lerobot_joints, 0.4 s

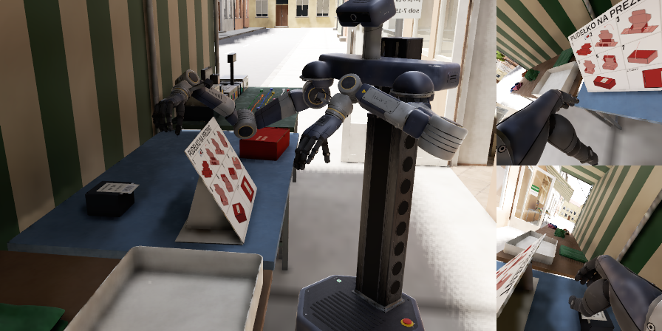R joints 39 69 -31 65 79 -73 -22, 664 -247 1052, 26 45 -85, 79 40 46, 31, tips 15 24 124, 21 69 126, 4 70 125, -12 71 122, -28 72 109. L joints 47 91 -67 128 64 -98 73, 418 139 994, 7 0 -100, -100 1 -7, 96, tips 15 12 123, 21 -104 125, 4 -106 125, -12 -107 122, -28 -103 103. Torso joints 492. Base. Camera 1285 1064 1398, -54 -78 -31, -82 57 -1
{"right_j1.pos": 38.9, "right_j2.pos": 69.3, "right_j3.pos": -31.0, "right_j4.pos": 64.6, "right_j5.pos": 78.8, "right_j6.pos": -72.9, "right_j7.pos": -22.0, "right_grip.pos": 32, "right_thumb_x.pos": 15.3, "right_thumb_y.pos": 24.0, "right_thumb_z.pos": 124.3, "right_index_x.pos": 20.7, "right_index_y.pos": 69.4, "right_index_z.pos": 125.7, "right_middle_x.pos": 4.0, "right_middle_y.pos": 69.9, "right_middle_z.pos": 125.1, "right_ring_x.pos": -12.2, "right_ring_y.pos": 70.6, "right_ring_z.pos": 121.7, "right_little_x.pos": -27.5, "right_little_y.pos": 72.1, "right_little_z.pos": 109.3, "left_j1.pos": 47.3, "left_j2.pos": 90.7, "left_j3.pos": -66.9, "left_j4.pos": 127.6, "left_j5.pos": 64.0, "left_j6.pos": -98.4, "left_j7.pos": 72.6, "left_grip.pos": 100, "left_thumb_x.pos": 14.9, "left_thumb_y.pos": 12.1, "left_thumb_z.pos": 122.9, "left_index_x.pos": 20.6, "left_index_y.pos": -104.2, "left_index_z.pos": 124.7, "left_middle_x.pos": 4.3, "left_middle_y.pos": -106.0, "left_middle_z.pos": 125.1, "left_ring_x.pos": -12.3, "left_ring_y.pos": -107.4, "left_ring_z.pos": 121.6, "left_little_x.pos": -27.8, "left_little_y.pos": -103.3, "left_little_z.pos": 102.8, "t1.pos": 491.6, "forward.pos": 0.0, "left.pos": 0.0, "turn_left.pos": 0.0}

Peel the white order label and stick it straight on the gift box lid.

{"right_j1.pos": 39.4, "right_j2.pos": 68.6, "right_j3.pos": -30.2, "right_j4.pos": 63.9, "right_j5.pos": 78.7, "right_j6.pos": -71.4, "right_j7.pos": -24.5, "right_grip.pos": 32, "right_thumb_x.pos": 15.2, "right_thumb_y.pos": 23.9, "right_thumb_z.pos": 124.3, "right_index_x.pos": 20.8, "right_index_y.pos": 69.0, "right_index_z.pos": 125.6, "right_middle_x.pos": 4.0, "right_middle_y.pos": 70.2, "right_middle_z.pos": 125.4, "right_ring_x.pos": -12.3, "right_ring_y.pos": 70.6, "right_ring_z.pos": 121.7, "right_little_x.pos": -27.5, "right_little_y.pos": 72.1, "right_little_z.pos": 109.3, "left_j1.pos": 47.2, "left_j2.pos": 90.8, "left_j3.pos": -66.8, "left_j4.pos": 127.6, "left_j5.pos": 64.0, "left_j6.pos": -98.5, "left_j7.pos": 72.6, "left_grip.pos": 100, "left_thumb_x.pos": 15.0, "left_thumb_y.pos": 12.2, "left_thumb_z.pos": 122.9, "left_index_x.pos": 20.7, "left_index_y.pos": -106.0, "left_index_z.pos": 124.7, "left_middle_x.pos": 4.3, "left_middle_y.pos": -105.4, "left_middle_z.pos": 125.9, "left_ring_x.pos": -12.3, "left_ring_y.pos": -107.4, "left_ring_z.pos": 121.7, "left_little_x.pos": -28.1, "left_little_y.pos": -104.5, "left_little_z.pos": 101.8, "t1.pos": 491.5, "forward.pos": 0.0, "left.pos": -0.1, "turn_left.pos": 0.0}
